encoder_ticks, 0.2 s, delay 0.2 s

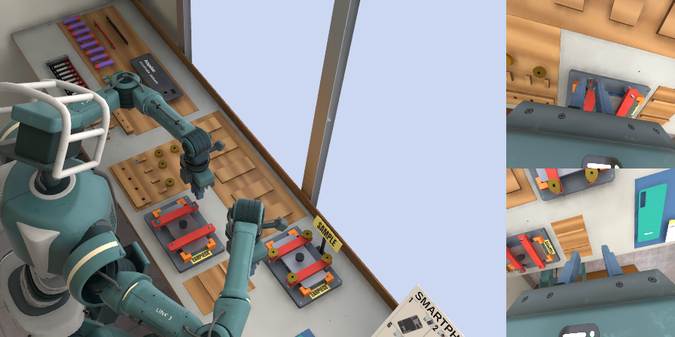R joints 122 73 -103 122 -73 100 -130, 353 -311 173, 0 -1 -100, -1 -100 1, 40. L joints 85 18 -83 101 86 -96 83, 406 11 67, 0 0 -100, 0 -100 0, 18. Torso joints 367. Base. Camera -154 -991 1545, 39 51 -77, 84 -55 5
3437,2878,874,3431,1215,3189,566,40,3017,2248,1098,3197,3032,954,2990,18,367,0,0,2048

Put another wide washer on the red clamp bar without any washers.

3437,2877,874,3431,1216,3188,566,40,3013,2064,1093,3081,3014,956,3056,14,367,0,0,2048
